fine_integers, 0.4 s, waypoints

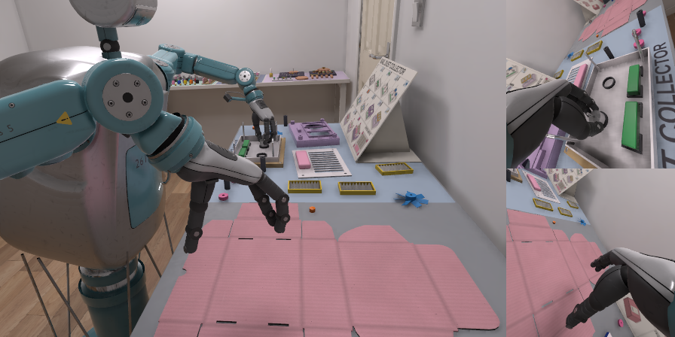R 429 -338 167, 0 0 -100, 87 50 0, 96, tips 15 -12 123, 21 106 124, 4 106 125. L 394 440 35, -1 -2 -100, -71 71 -1, 20, tips 16 -27 124, 24 -62 126, 6 -62 125. Base. Camera 513 -720 418, -13 91 -39, 99 11 -6
42919,-33837,16676,-15719,-27165,-23,9600,1503,-1201,12308,2121,10563,12425,405,10632,12533,39351,44018,3492,12000,-28894,190,2008,1561,-2719,12406,2391,-6228,12557,610,-6225,12507,0,0,0

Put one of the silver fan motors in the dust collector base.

42920,-33838,16681,-15721,-27167,-24,9600,1500,-1198,12308,2123,10560,12426,403,10630,12534,39332,43999,3706,12002,-28896,254,520,1776,-4428,11905,2271,-5171,12251,640,-5598,12203,-16,0,-1
